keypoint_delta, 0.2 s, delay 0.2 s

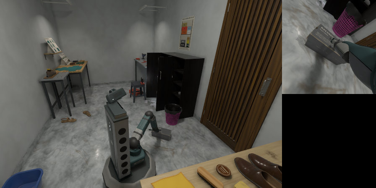R 235 1324 1480, 0 100 -1, 53 1 85, 29, tips 56 104 75, 26 143 97, 4 153 102. Base. Camera 1460, 0 41 91, 100 0 0

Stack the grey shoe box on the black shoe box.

R503542505501501503506497511t500500500i500500500m500500500 B500500500
